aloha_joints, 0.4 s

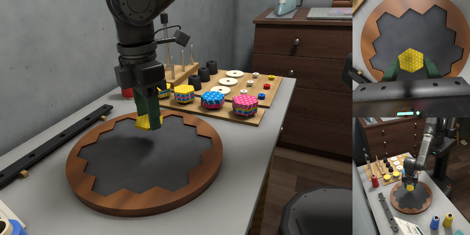R joints -22 62 60 0 59 -13, 675 177 80, -1 0 -100, -58 82 0, 54. Torso joints 508. Camera 556 608 334, 12 -85 -51, -99 -10 -7
[-0.381, 1.079, 1.040, 0.000, 1.032, -0.234, 0.49, 0.508]

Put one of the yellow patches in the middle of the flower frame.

[-0.399, 1.138, 0.971, 0.001, 1.032, -0.245, 0.45, 0.508]
